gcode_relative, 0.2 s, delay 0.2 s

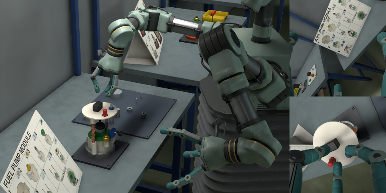R 571 -87 251, 27 6 -96, -96 -1 -27, 32, tips 0 -24 146, 20 12 146, -21 12 146. L 387 480 332, 82 -43 -37, -56 -72 -41, 142, tips 0 82 147, 71 -41 147, -71 -41 147. Base. Camera 575 1544 1062, -9 -89 -46, -100 9 2

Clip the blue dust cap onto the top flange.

T1 G91 G1 X-0.3 Y-42.1 Z-21.7 A-3.5 B-2.1 C3.2 S31.5
